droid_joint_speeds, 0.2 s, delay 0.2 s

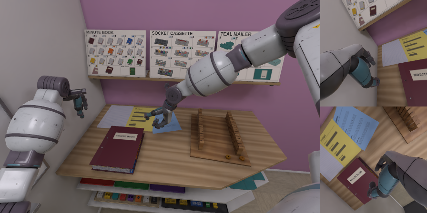R joints -49 134 27 104 118 -26 137, 701 -252 213, 35 79 -50, -5 -52 -85, 27, tips 24 25 135, 25 90 135, 8 54 93. L joints 62 9 -26 76 21 -81 13, 896 65 269, 5 -2 -100, -98 20 -6, 52, tips 21 -22 153, 30 -94 154, 6 -94 154. Torso joints 557. Base. Head -26 34. Camera 123 -39 736, 75 -36 -56, -44 -90 0

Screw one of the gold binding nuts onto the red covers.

[0.00, 0.01, 0.00, 0.00, 0.00, 0.00, 0.00, 0.82, 0.000, 0.013, 0.000, 0.000, 0.000, 0.000, 0.000, 0.000, 0.000, 0.00, 0.00, 0.00, -0.01, 0.00, 0.00, 0.00, 0.56, 0.000, 0.000, 0.000, 0.000, 0.000, 0.000, 0.000, 0.000, 0.000, 0.000, 0.000, 0.000, 0.00, 0.00, 0.00]
